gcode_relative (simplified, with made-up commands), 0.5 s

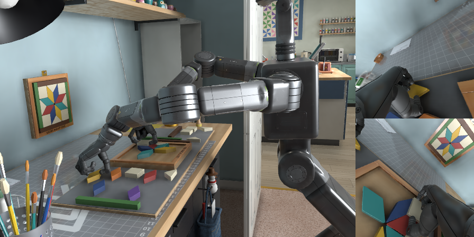R 555 21 912, 0 -6 -100, 100 1 0, 28, tips 16 18 107, 16 77 108, 6 45 63, -10 43 56, -22 41 51. L 624 302 889, 0 0 -100, -93 -36 0, 19, tips 16 -22 106, 17 -69 108, 6 -43 74, -10 -40 66, -21 -39 60. Base. Camera 56 1191 1302, 28 -93 -22, -96 -28 -4

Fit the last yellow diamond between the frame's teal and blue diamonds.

T1 G91 G1 X0.0 Y0.0 Z0.0 A0.0 B0.0 C0.0 S35.2
T1 M100 (thumb) -1.1 -8.3 5.1
T1 M100 (index) -1.3 8.4 6.5
T2 G91 G1 X0.0 Y0.0 Z0.0 A0.0 B0.0 C0.0 S3.0
T2 M100 (thumb) 1.0 -12.1 -3.1
T2 M100 (index) 2.3 11.4 -4.4
T2 M100 (middle) 0.0 -0.1 -5.8
T2 M100 (ring) 0.1 0.1 -3.8
T2 M100 (little) 0.8 -0.7 -4.8
